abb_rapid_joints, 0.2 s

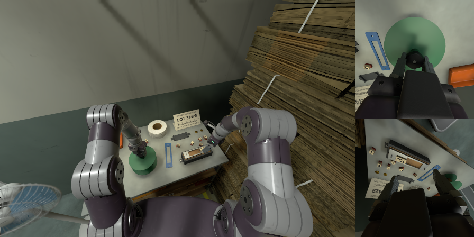R joints 7 7 40 95 26 35 93, 439 -180 241, 13 24 -96, -85 53 2, 94. L joints 10 30 28 100 0 23 165, 423 251 143, -1 0 -100, 9 100 0, 43. Torso joints 866. Base. Camera 25 1 865, 72 1 -70, 1 -100 0
T_ROB_R: MoveAbsJ [7.3,6.5,40.3,95.4,26.5,34.7,93.1], vmax, fine, tool0;
T_ROB_R: g_MoveTo 94.0;
T_ROB_L: MoveAbsJ [9.7,29.6,27.7,99.8,-0.2,23.2,165.2], vmax, fine, tool0;
T_ROB_L: g_MoveTo 43.2;
Set_torso [865.5];
Set_base [0.0,0.0,0.0];

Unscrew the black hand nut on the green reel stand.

T_ROB_L: MoveAbsJ [9.6,29.6,27.7,99.8,-0.1,23.1,166.1], vmax, fine, tool0;
T_ROB_L: g_MoveTo 33.5;
Set_base [0.1,0.0,0.0];
